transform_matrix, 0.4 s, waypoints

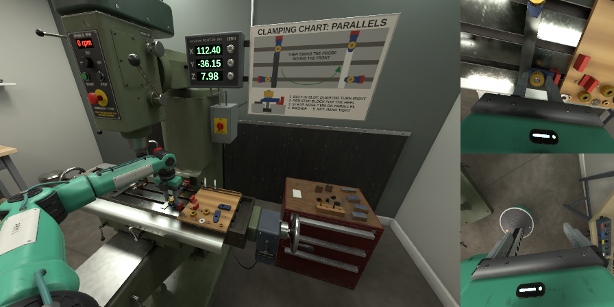R 392 -423 380, 0 0 -100, 0 -100 0, 110. L 520 614 38, 0 0 -100, 26 -97 0, 37. Base. Head 32 24. Camera 132 50 552, 77 48 -41, 53 -85 0
right matrix: 1.000 0.000 -0.002 0.392 0.000 -1.000 0.000 -0.423 -0.002 0.000 -1.000 0.380; gripper: 0.110
left matrix: 0.966 0.259 0.002 0.520 0.259 -0.966 0.001 0.614 0.003 -0.001 -1.000 0.038; gripper: 0.037
base: 0.000 0.000 0.000
head: 0.559 0.417

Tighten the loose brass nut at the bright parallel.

right matrix: 1.000 0.001 -0.001 0.392 0.001 -1.000 0.000 -0.423 -0.001 -0.001 -1.000 0.380
left matrix: 0.780 0.625 0.000 0.521 0.625 -0.780 0.000 0.615 0.000 0.000 -1.000 0.038
